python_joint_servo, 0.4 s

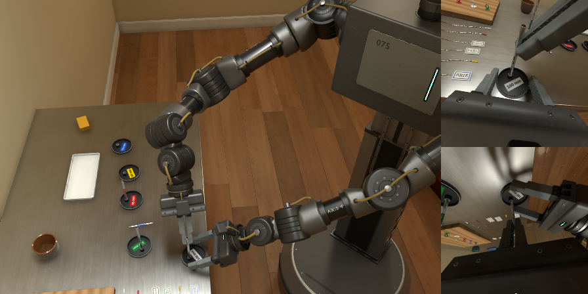R joints 57 32 -46 67 -67 -15 53, 686 -237 966, 37 46 -80, -76 64 2, 5. L joints 55 -19 -78 26 -11 -5 -127, 677 -223 900, 55 -66 -51, -77 -64 0, 66. Torso joints 843. Camera 1123 257 1961, -53 -46 -71, -65 76 -1
right.servo_j([0.994, 0.562, -0.798, 1.162, -1.174, -0.264, 0.916])
right.gripper.move(0.005)
left.servo_j([0.968, -0.325, -1.360, 0.462, -0.192, -0.089, -2.209])
left.gripper.move(0.066)
torso.move(0.843)

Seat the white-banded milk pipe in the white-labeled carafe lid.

right.servo_j([0.995, 0.562, -0.798, 1.161, -1.175, -0.263, 0.915])
right.gripper.move(0.016)
left.servo_j([0.969, -0.329, -1.360, 0.450, -0.193, -0.084, -2.209])
left.gripper.move(0.058)
